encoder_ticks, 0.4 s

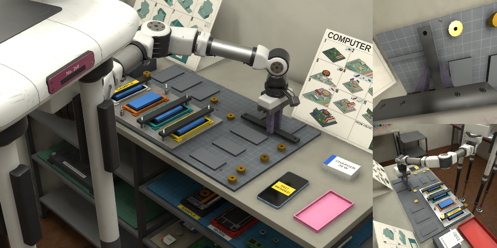R joints -6 93 101 79 85 79 34, 745 -322 883, 0 -1 -100, -96 27 -1, 24. Torso joints 672. Base. Camera -774 -891 1929, 73 42 -54, 49 -87 -2
1975,3110,3197,2949,3012,2952,2433,24,672,0,0,2048

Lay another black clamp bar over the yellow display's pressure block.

1973,3120,3190,2953,3004,2961,2432,17,672,0,0,2048
